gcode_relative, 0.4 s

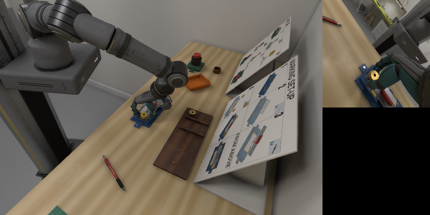R 427 -144 36, 1 1 -100, -98 18 0, 34, tips 13 16 105, 18 62 105, 4 62 105. Camera 512 -654 539, -3 74 -67, 100 8 4

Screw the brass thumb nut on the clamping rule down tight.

G91 G1 X1.2 Y1.4 Z-0.2 A0.1 B0.0 C48.7 S33.5
